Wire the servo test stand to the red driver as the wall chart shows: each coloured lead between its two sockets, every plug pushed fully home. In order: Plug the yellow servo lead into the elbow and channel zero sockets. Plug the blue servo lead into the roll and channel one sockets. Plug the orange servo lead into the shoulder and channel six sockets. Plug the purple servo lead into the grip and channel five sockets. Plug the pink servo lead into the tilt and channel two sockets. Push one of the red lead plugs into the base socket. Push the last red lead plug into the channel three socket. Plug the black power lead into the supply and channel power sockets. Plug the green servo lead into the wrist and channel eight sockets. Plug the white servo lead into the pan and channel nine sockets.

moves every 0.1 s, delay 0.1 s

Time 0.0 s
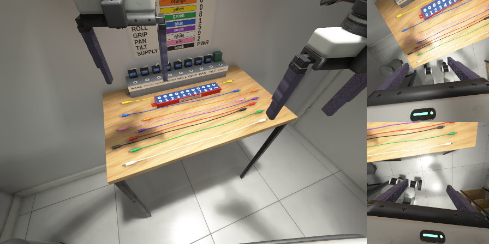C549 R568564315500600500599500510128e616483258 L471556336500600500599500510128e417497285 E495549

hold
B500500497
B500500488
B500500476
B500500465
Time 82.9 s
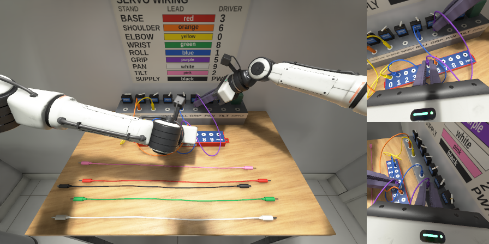C545 R513599376437571532545500589011e601541295 L498611350511571570599500484011e420539300 E500546

R500507500 L500508500
R500507500 L500507500
R500506500 L500506500
hold
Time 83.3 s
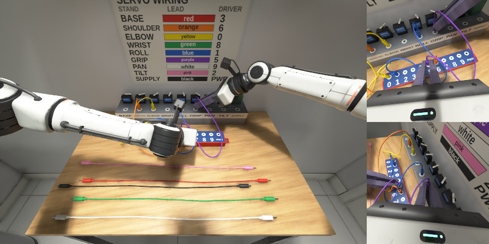C545 R513601376437570532545499589011e601542295 L498613350511570570599501484011e420541300 E500546

hold
hold
hold
R500505500 L500505500
R500507500 L500508500
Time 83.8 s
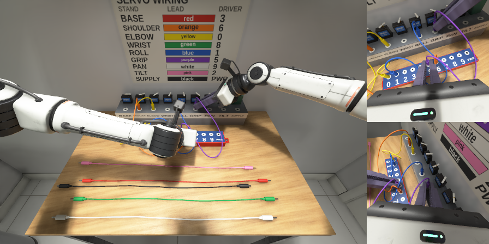C545 R513601376437570532545500589011e601542295 L498613350511570570599500484011e420541300 E500546

R500511500 L500511500
R500514500 L500514500
R500515500 L500515500
R500513500 L500512500
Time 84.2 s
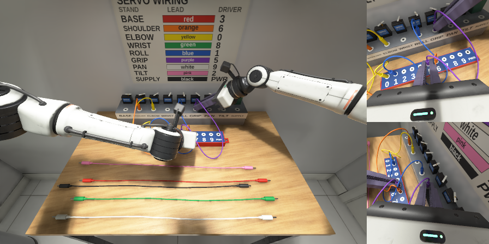C545 R513603376436570533545499589011e601544295 L498615351511569572599500485011e420543301 E500546

R500510500 L500511500
R500508500 L500509500
R500505500 L500506499e502496501
R500503500e498495502 L500504499
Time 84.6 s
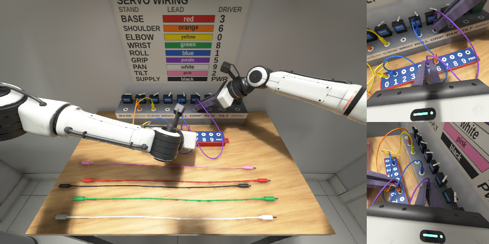C545 R513603376436570533545499589011e601544295 L498615351511569571599500485011e420542301 E500546

R500502500 L500503499
hold
hold
R500502500499500500515 L500503499499500500514
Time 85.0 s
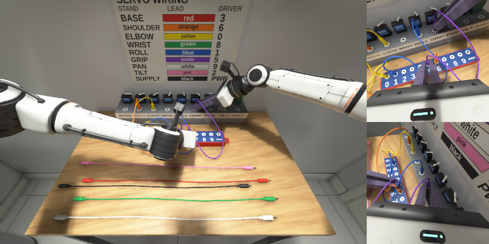C545 R513603376437570532545500589011e601543295 L498615350511570571599500484011e420541300 E500546

R500502500499500500508 L500503499499500500508
R500502500500500499500
hold
hold
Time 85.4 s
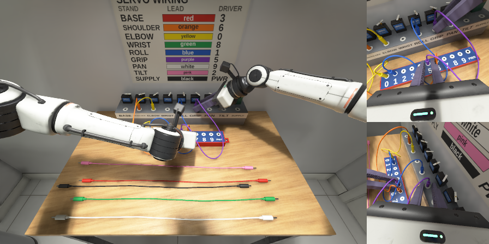C545 R513603376437571532545500589019e601543295 L498615350511570570599500484019e420542300 E500546

hold
R501499499 L500499500
R502497499 L500497498
R506492497 L499492494500500500504
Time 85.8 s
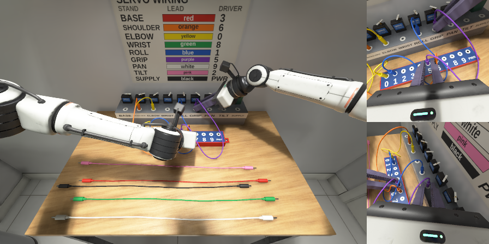C545 R514603375437571532545500589019e601542295 L498615349511570570599500484019e420541300 E500546

R509486495500500500504 L498486490
R512481493499500498508 L496480487498501502508
R513477491499499496500 L494477486497503504500
R513477490498498493521 L491476488495505506513
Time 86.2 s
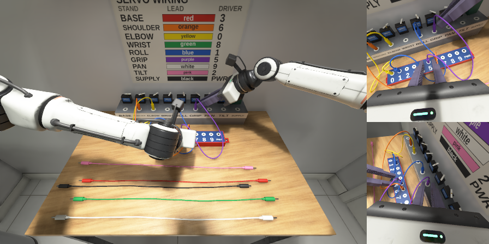C545 R518595373439573532545499589026e605537292 L497607344511572568598502482027e417536299 E500546

R510479490497497490500 L488478491493507508500e489472495
R508482490497497488509e494476503 L486480494491508510509
R508485489496496487500e491473503 L483483495490509511500
R509488487496496486500e489476504 L481485495490510512500
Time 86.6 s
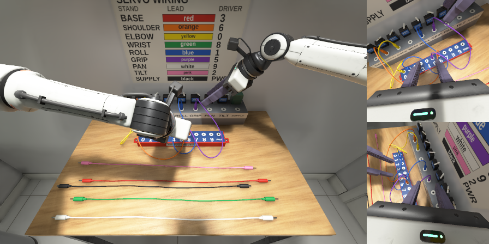C545 R523587368451583526540495591049e604527293 L490598341507581558594513470049e413524297 E500546

R510490486496497486500 L478488494490510512500
R510492484496497486500 L476488494490509512500
R512495483496496485500 L474491494490509512500
R512498482496496485504 L472493493490510512504
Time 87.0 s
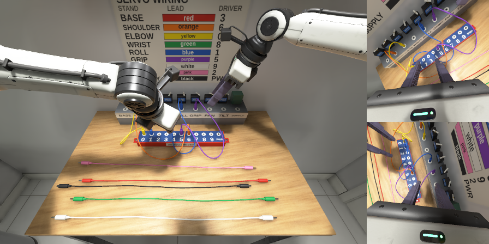C545 R528583361469593519534492594049e600519294 L480593338500590544585523453049e408518293 E500546

R513499481497496486500 L470495493490510512500
R514501479497496486500 L469497492490510512500
R515503479496497486500 L468499492490509512497
R515505479496497485497e491487501 L467500492490509513500e495493495
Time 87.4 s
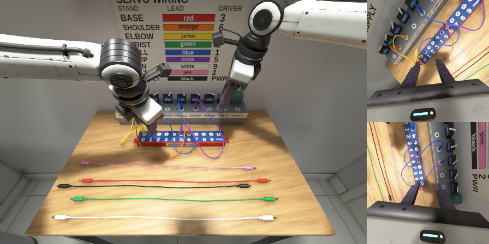C545 R534583353489598514527490596053e598514294 L467591334490595531573528437053e403515290 E500546

R515506478496497485500 L466502492490510513500e496495496
R515508478496496486500 L466503492490510512500e495498496
R515510478496496486500 L466505492490509512500e496499497
R515511478496497486500 L467506492490509512500
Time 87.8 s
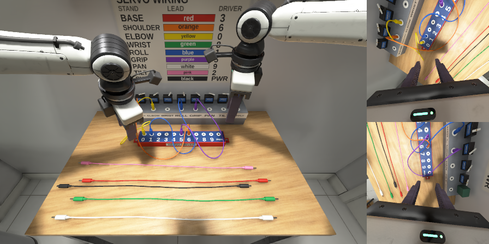C545 R541587343510599509519490598050e594510294 L452592331476595518557529423050e401514288 E500546

R515512478496497486500 L467508492490510512500
R515513479496496486500 L467509492490510512500
R514515479496496485500 L467510492490510512500
R513516479496497485500 L469511492491510513500
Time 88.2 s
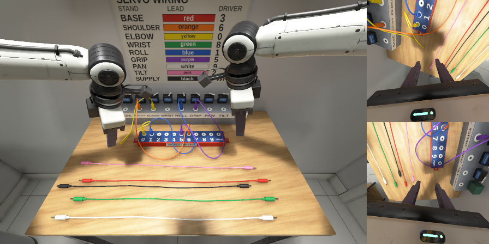C545 R547593334531595505512491599050e590510295 L438596327461592508539524411050e399516287 E500546

R513517480496497486500 L470513493491509512500
R513517482496497486500e483502507 L472514493490509512500e504503504
R512518483497496486500 L474515493490510512500
R511520484497496486500 L475516494490510512500
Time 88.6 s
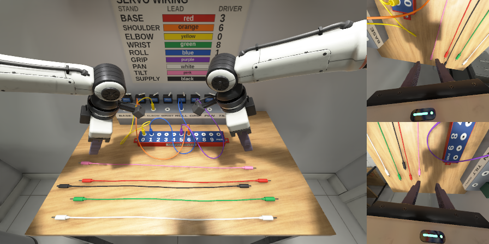C545 R553600326550586503505494600050e583511299 L425602324446584502522516404050e400518289 E500546

R510524484496497486500 L476519494490510512500
R509525486496497487500 L479521495491509512500
R508524488497497488500 L481522496492508510500
R507520490498498491500 L486518496494507507500
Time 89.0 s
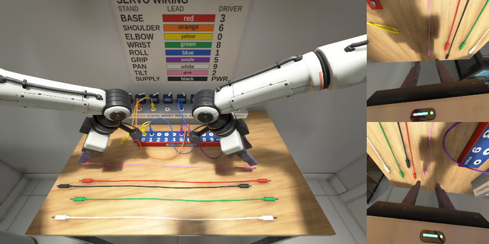C545 R557611320566575501500498600050e573519303 L416611321433574499506504400050e403523292 E500546

R504515493498499494500 L491513497496505505500
R502509496499499497500 L495508499498502503500
R501504499 L498504500
hold
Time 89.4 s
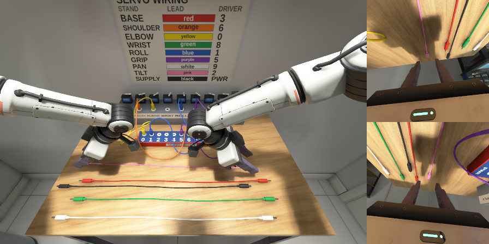C545 R559615318571571501498500600050e570523304 L413615320429571498502500400050e405526293 E500546

R500500500
hold
R500502500500500500478 L500502500500501500478
R500504500 L499505500
R499508500500500500471e495503501 L498508500500501500471
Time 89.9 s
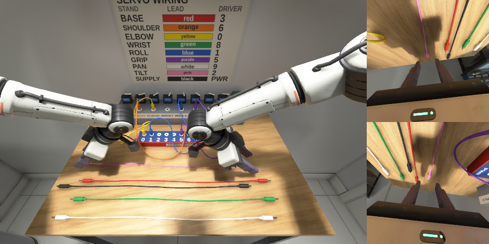C545 R559616318571571501498500600050e570524304 L413616320429571499501500400045e405527293 E500546

R498512500 L498511500
R499512500 L499512499500501500500
R500510500 L500511499
R500509500 L500509500
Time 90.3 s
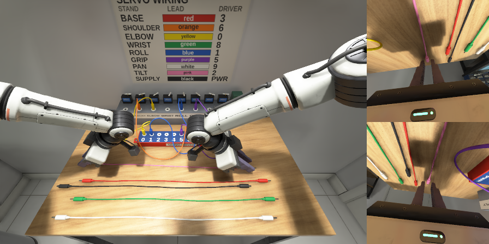C545 R558621318571571501498500600021e568526305 L412621320429571500500500400021e405529294 E500546

R500508500 L500508501e504500502
R500506500 L500506500e504500502
R500504500 L500503500
L500503500
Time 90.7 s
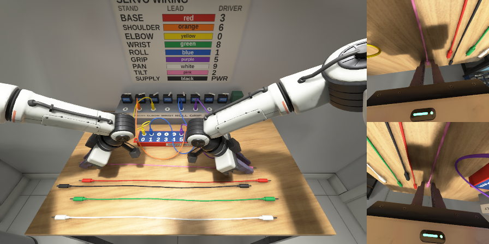C545 R558623318571571501498500600021e567528305 L412623320429570500500500400021e406530295 E500546

hold
hold
R500502500500500500479 L500503500500500499479
hold
hold
